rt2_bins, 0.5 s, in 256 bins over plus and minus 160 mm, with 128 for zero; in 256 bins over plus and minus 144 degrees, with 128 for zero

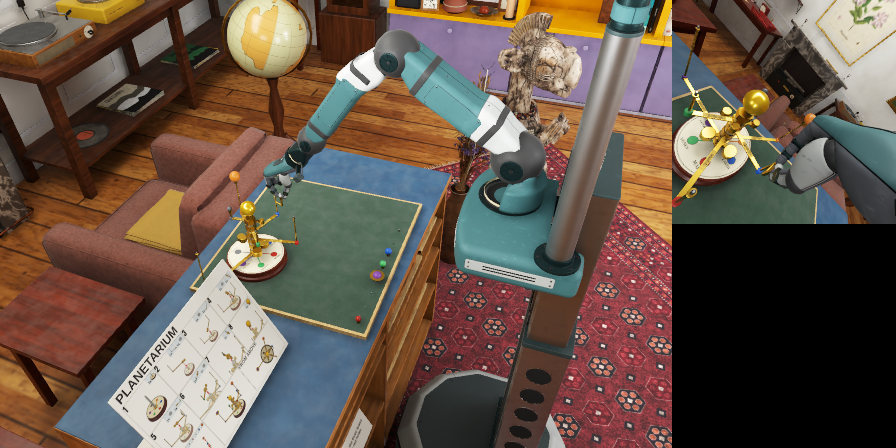R 685 -47 217, 0 -7 -100, 100 0 0, 1, tips 15 36 124, 16 59 125, 7 45 63. Base. Camera 12 1090 1241, 30 -69 -66, -93 -37 -4

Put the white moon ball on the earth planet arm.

0 128 128 128 128 128 128 236 127 118 131 127 137 130 128 128 128 128 128 128
